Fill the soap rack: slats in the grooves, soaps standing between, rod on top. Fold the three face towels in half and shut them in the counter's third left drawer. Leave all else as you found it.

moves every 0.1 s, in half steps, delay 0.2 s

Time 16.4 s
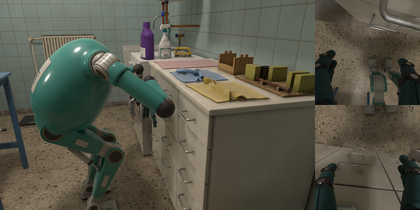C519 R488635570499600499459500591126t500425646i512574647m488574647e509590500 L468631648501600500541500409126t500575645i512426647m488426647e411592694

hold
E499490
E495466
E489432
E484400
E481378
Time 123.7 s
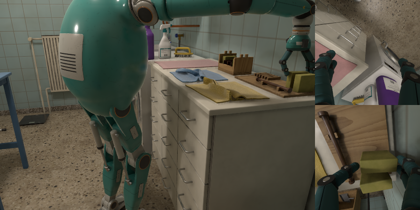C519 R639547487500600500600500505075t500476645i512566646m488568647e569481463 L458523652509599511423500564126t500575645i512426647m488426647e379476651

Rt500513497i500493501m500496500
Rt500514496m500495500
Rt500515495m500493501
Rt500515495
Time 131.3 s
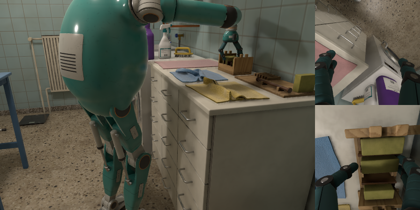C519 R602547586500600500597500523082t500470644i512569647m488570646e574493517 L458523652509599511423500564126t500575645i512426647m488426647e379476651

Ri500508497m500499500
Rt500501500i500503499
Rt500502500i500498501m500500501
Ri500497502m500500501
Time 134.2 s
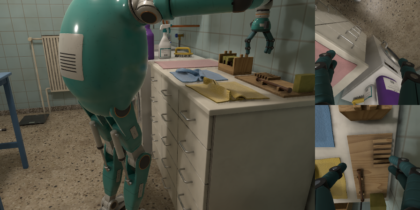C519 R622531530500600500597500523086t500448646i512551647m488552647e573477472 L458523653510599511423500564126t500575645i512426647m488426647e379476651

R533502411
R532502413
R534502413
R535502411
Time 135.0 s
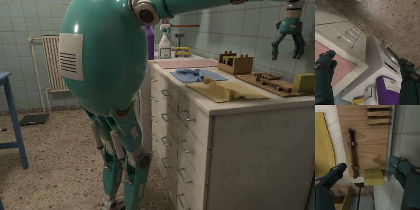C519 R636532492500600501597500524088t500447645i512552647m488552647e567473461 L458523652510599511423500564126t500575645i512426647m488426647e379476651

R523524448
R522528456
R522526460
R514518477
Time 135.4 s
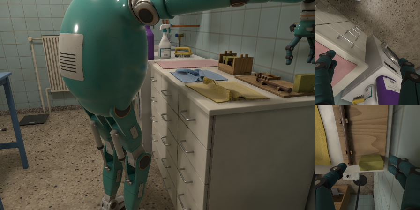C519 R641535478500600501597500524088t500447645i512552647m488552647e569476463 L458523652510599511423500564126t500575645i512426647m488426647e379476651

R505506492
hold
hold
hold
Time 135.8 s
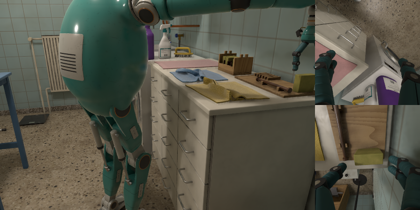C519 R644538473500600501597500524088t500447645i512552647m488552647e570478464 L458523652509599511423500564126t500575645i512426647m488426647e379475651

hold
hold
R502498500
hold
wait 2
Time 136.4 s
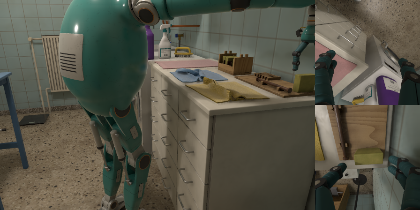C519 R644538473500600501597500524088t500447645i512552647m488552647e570478464 L458523652509599511423500564126t500575645i512426647m488426647e379476651

R500508502
R502518502500498500500
R502522502
R502522502
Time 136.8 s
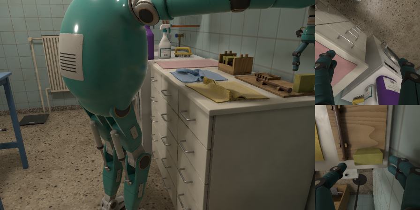C519 R644540474500600501597500524088t500447645i512552647m488552647e570479465 L458523652510599511423500564126t500575645i512426647m488426647e379476651

R502522502
R502522500
R500520500
R500520500
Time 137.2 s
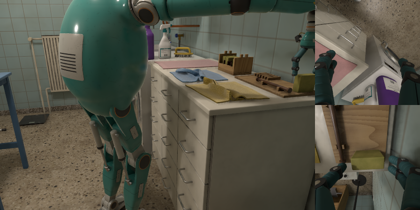C519 R644544474500600501597500525088t500447645i512552647m488552647e570482465 L458523652510599511423500564126t500575645i512426647m488426647e379476651

hold
R500504500
hold
hold
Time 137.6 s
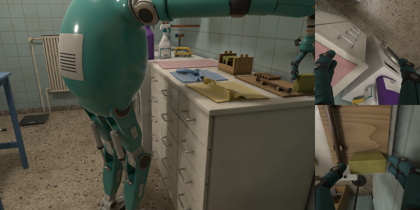C519 R644547474500600501597500525088t500447645i512552647m488552647e570483465 L458523652509599511423500564126t500575645i512426647m488426647e379476651

Rt500507500i500496500m500496500
hold
Ri500496500m500496500
Rt500502500i500496500m500495500
Ri500496500m500495500
Ri500496500
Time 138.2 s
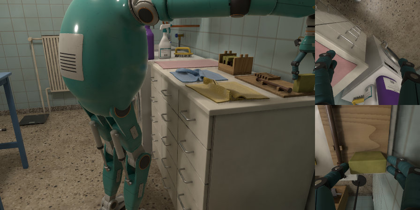C519 R644547474500600501597500525079t500453645i512548647m488549647e570483465 L458523652509599511423500564126t500575645i512426647m488426647e379476651

Rt500502500i500495500m500495500
Rt500503500i500495500m500495500
Rt500503500i500495500m500495500
Rt500501500i500499500m500499500
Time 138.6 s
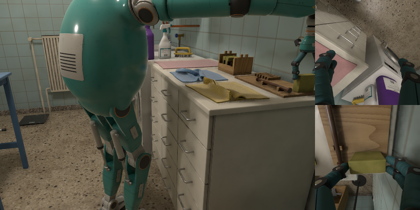C519 R644547474500600501597500525074t500453646i512544647m488544647e570483465 L458523652509599511423500564126t500575645i512426647m488426647e379476651

Rt500508500i500495500m500495500
Rt500514499i500490499m500490499
Rt500516499i500488499m500488499
Rt500517498i500486498m500486498
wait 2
R500488500
R500478500
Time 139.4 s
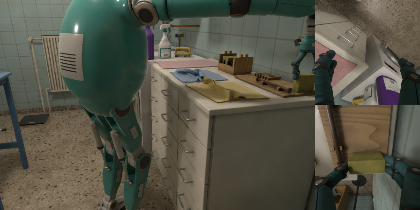C519 R644547474500600501597500525069t500456646i512542647m488541647e570483465 L458523652509599511423500564126t500575645i512426647m488426647e379476651

R500470500
R496468504
R488458521e491468487
R478446542e491456485
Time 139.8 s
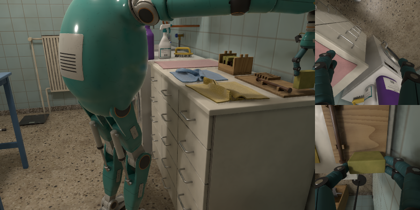C519 R644543474500600501597500525069t500456646i512541647m488541647e570481465 L458523652509599511423500564126t500575645i512426647m488426647e379476651

R473440552
R473442556
R471458568
R470472582
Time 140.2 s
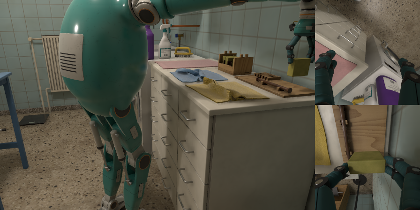C519 R640531483500600500597500525069t500456646i512541647m488541647e568474462 L458523653510599511423500564126t500575645i512426647m488426647e379475651

R470480588
R469480590
R469478591
R469478590500502500500
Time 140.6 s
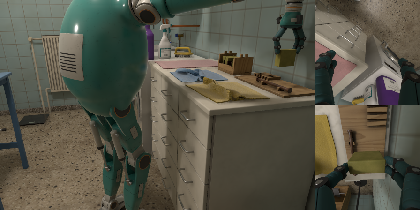C519 R634526500500600500597500525069t500456646i512541647m488541647e568471463 L458523652509599511423500564126t500575645i512426647m488426647e379476651

R471480590
R471480590502502500500
R469480590
R470480588
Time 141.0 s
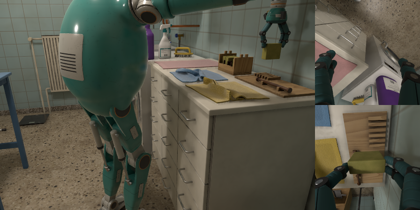C519 R627521519500600500597500524069t500456646i512541647m488541647e571473470 L458523652509599511423500564126t500575645i512426647m488426647e379476651

R472486586
R474494584
R474498582
R474498582
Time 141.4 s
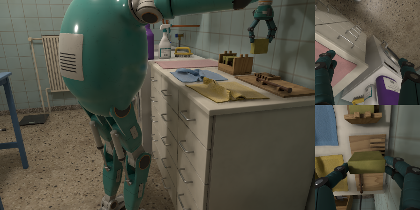C519 R621518538500600500597500523069t500456646i512541647m488541647e575476480 L458523652509599511423500564126t500575645i512426647m488426647e379476651

R474496580e506502561
R474496580e504500565
R476496580e500502566
R474500582e497504570
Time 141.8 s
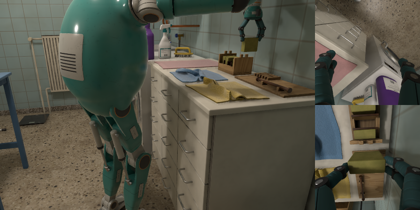C519 R616518557500600500597500523069t500456646i512541647m488541647e577478497 L458523652509599511423500564126t500575645i512426647m488426647e379476651

R476514580e496508568
R479528574
R489532547
R496528518
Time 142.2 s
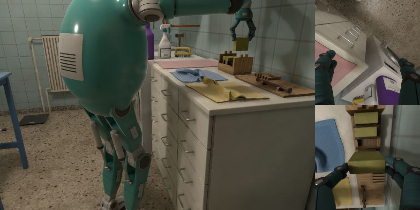C519 R611521575500600500597500523069t500456646i512541647m488541647e576480511 L458523653509599511423500564126t500575645i512426647m488426647e379476651

R500530502
R500530502
R500518502
R498506502
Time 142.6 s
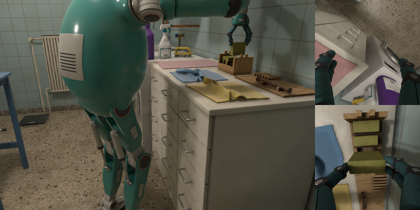C519 R611527577500600500597500523069t500456646i512541647m488541647e576483513 L458523652510599511423500564126t500575645i512426647m488426647e379476651

hold
hold
R500512498
R502524500
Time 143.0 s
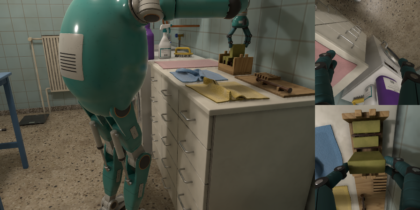C519 R610528577500600500597500523069t500456646i512541647m488541647e576483513 L458523653510599511423500564126t500575645i512426647m488426647e379476651

R502530500
R500530500
R500528500
R500524500
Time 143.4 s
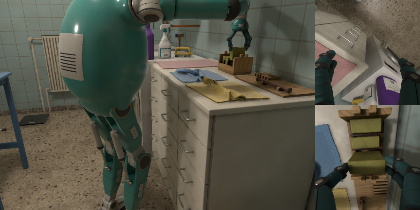C519 R611534577500600500597500523069t500456646i512541647m488541647e576486512 L458523653509599511423500564126t500575645i512426647m488426647e379476651

R500524498
R500524500
R500524500
R500522500
